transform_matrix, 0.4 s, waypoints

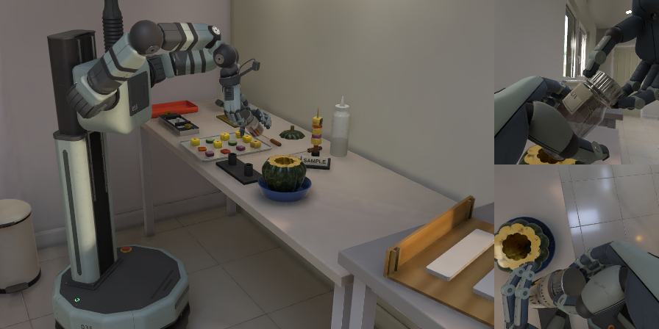R 514 -27 259, 30 62 -73, -5 -75 -66, 34, tips 13 17 104, 18 63 105, 4 64 105, -10 58 102. L 532 -8 215, 22 -91 -36, -85 -1 -52, 70, tips 12 2 104, 17 -81 105, 3 -81 105, -11 -81 102. Base. Camera 964 -1591 747, -25 89 -37, 96 28 1
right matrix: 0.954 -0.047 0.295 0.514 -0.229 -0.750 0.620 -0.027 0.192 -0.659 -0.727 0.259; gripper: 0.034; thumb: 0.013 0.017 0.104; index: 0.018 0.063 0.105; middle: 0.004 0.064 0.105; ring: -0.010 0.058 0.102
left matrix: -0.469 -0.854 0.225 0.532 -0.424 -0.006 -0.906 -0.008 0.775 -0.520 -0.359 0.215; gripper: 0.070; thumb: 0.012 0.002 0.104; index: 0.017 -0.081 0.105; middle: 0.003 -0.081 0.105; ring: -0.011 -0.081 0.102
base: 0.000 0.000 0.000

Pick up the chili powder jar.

right matrix: 0.939 -0.170 0.298 0.514 -0.326 -0.712 0.621 -0.027 0.107 -0.681 -0.725 0.260; gripper: 0.020; thumb: 0.014 0.037 0.099; index: 0.017 0.050 0.102; middle: 0.004 0.056 0.103
left matrix: -0.466 -0.853 0.235 0.535 -0.428 -0.015 -0.904 -0.027 0.775 -0.521 -0.358 0.208; gripper: 0.071
